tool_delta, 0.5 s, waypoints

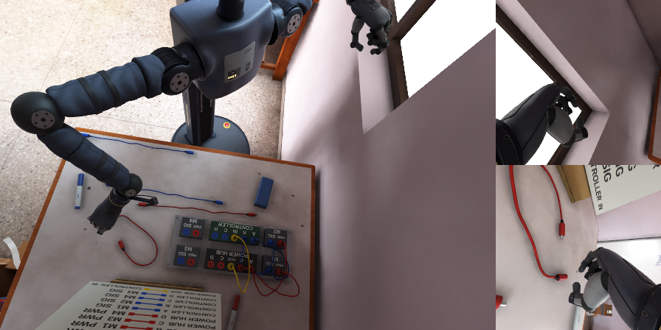R -362 1005 155, -55 82 14, -24 0 -97, 12, tips 17 28 107, 17 66 108, 7 44 74, -10 41 66, -22 40 59. L 412 507 545, 31 87 -39, -54 50 67, 12, tips 17 -28 106, 17 -66 108, 6 -43 74, -10 -40 66, -21 -39 60. Base. Camera 1044, 15 92 36, 99 -16 0

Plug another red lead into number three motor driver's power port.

R498499493500478500501t501500500i500500500m500500500r500500500l501500500 L500500500500500500501t500500500i500500500m500500500r500500500l500500501 B500500500
